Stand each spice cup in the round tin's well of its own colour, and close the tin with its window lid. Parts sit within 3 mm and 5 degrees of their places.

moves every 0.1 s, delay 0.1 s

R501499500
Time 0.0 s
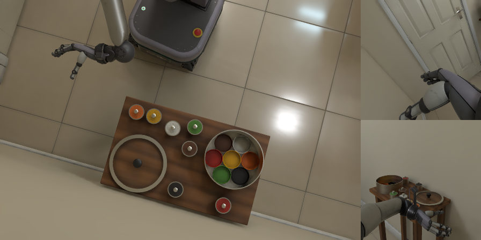C583 R406818333424517437438511578080t513490603i518589604m503590605r489590602e442790411

R501498500
R501494500e500494500
R501488500e500488500
R500480501e500480500
R500475501e500476500
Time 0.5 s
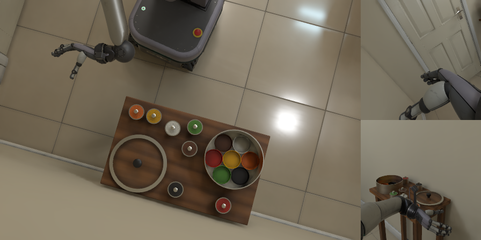C583 R407816333424517437438511578080t513490603i518589604m503590605r489590602e442789411

R500469501e500473501
R501467500e500472501
R501468500e500472501
R501471500e500473500
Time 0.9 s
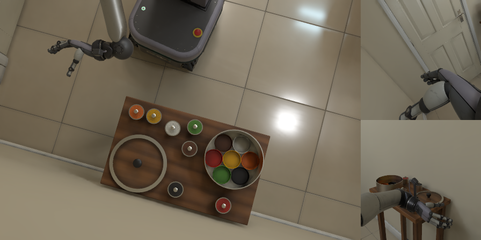C583 R406807333424517437438511578080t513490603i518589604m503590605r489590602e442781412

R501472500e500473500
R501472500e500473500
R501472500e500473500
R501473500e500473500
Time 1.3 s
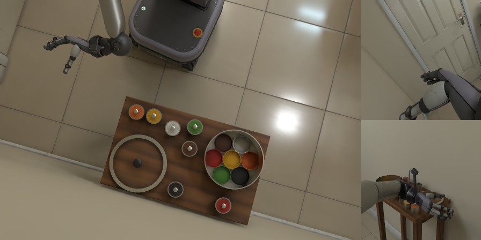C583 R407797333424517437438511578080t513490603i518589604m503590605r489590602e442771412

R500473500e500473500
R500473500e500473500
R500472501e500473500
R501472501e500473500
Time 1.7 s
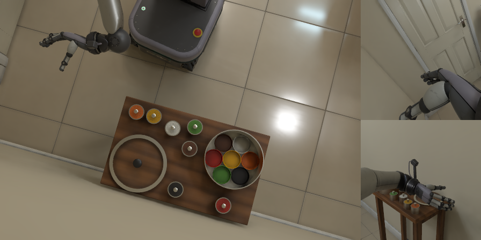C583 R406788333424517437438511578080t513490603i518589604m503590605r489590602e442762412

R501473501e500473500
R501474500e500473500
R501473500e500473500
R501473500e500473500
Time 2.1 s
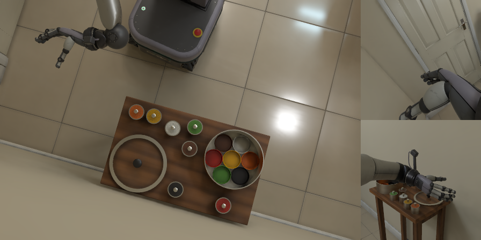C583 R406779333424517437438511578080t513490603i518589604m503590605r489590602e442753412

R501473500e500473500
R501476500e500473499
R501482500e500477498
R501489500e500484499
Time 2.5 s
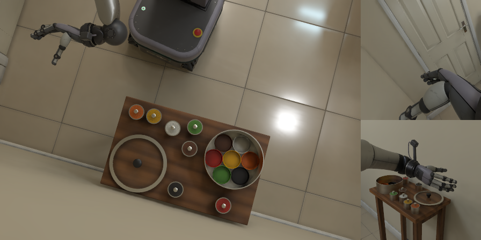C583 R407770333424517437438511578080t513490603i518589604m503590605r489590602e442744412

hold
R500497500
hold
hold
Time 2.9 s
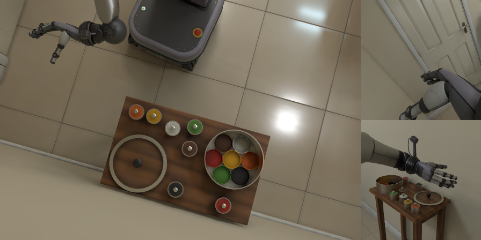C583 R407768333424517437438511578080t513490603i518589604m503590605r489590602e442740411

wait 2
R501499501i499500500m500493500r500498500
Ri497500500m500474495r500479500
Ri496500500m501455478r501454487
Ri496500500m502456461r502450465
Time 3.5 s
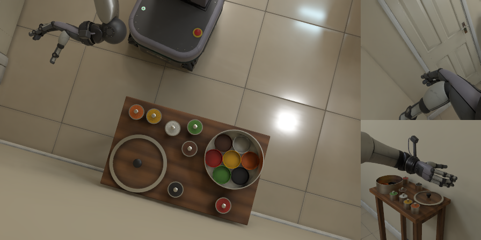C583 R406768333424517437438511578078t513490603i516589604m503572603r489577603e442740411

Rm501474463r502466454
Rm500491478r501489468
Rm501498492r501498485
hold
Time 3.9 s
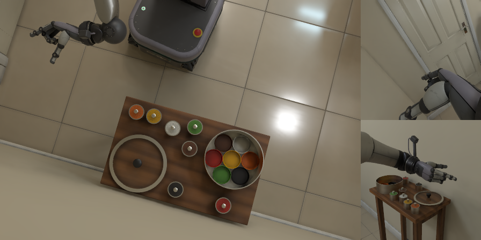C583 R406768333424517437438511578060t513489603i513588604m505537564r491534559e442740411

Rr500500498
Rr500500499 B501505500
B501513500
B502522500
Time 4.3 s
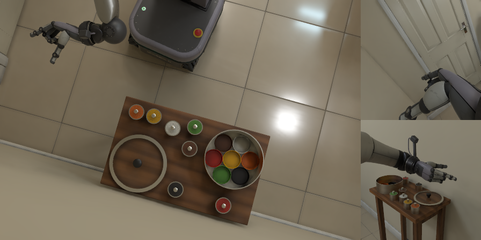C583 R407768333424517437438511578060t513489603i513588604m506536563r492534556e443740411

B504529500
B505537500
B505545500
B506551501
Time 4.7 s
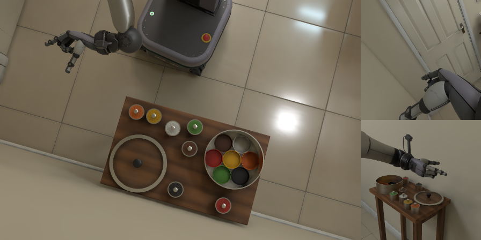C583 R419768325424517437438511578060t513489603i513588604m506536563r492534556e453740405

B507556501
B507561500
B507565500
B508568501
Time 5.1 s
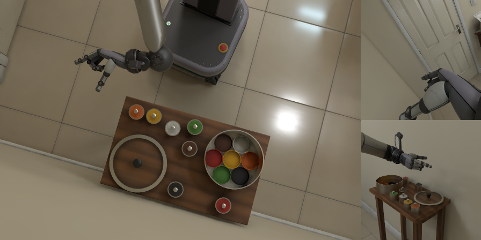C583 R440768312424517437438511578060t513489603i513588604m506536563r492534556e473740392

B509570501
B509571500
B508571500
B508570500
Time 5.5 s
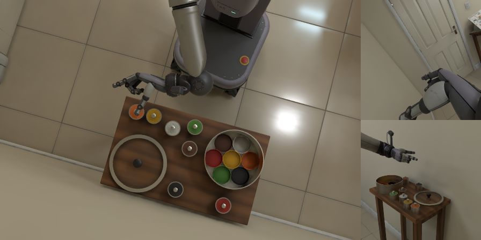C583 R467768296424517437438511578060t513489603i513588604m506536563r492534556e499740376

B508567500
B508564501
B507560501
B506555500
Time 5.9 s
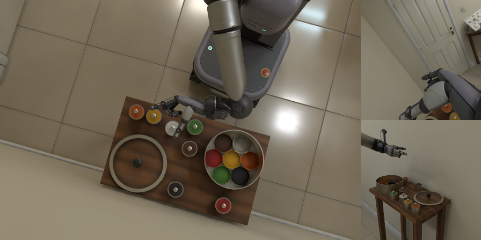C583 R492768281424517437438511578060t513489603i513588604m506536563r492534556e524740361

B506549500
B505542500
B504534500
B503527500
